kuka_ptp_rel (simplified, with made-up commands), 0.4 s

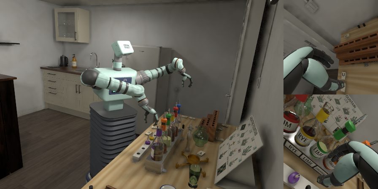R joints 102 45 -93 106 -135 63 -126, 507 -10 1003, 0 0 -100, 90 43 0, 47, tips 13 10 104, 18 69 105, 3 69 105. L joints -31 100 61 124 132 -143 149, 328 479 1161, 0 0 -100, -37 -93 0, 44, tips 13 -11 105, 18 -68 105, 3 -68 106. Torso joints 267. Base. Camera 1314 -672 1448, -78 57 -25, 57 82 6

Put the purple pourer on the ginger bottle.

R: PTP_REL {A1 -6.82, A2 -3.91, A3 -3.10, A4 0.87, A5 -11.12, A6 -2.66, A7 6.20}
R: GRIP(46.4)
L: GRIP(44.8)
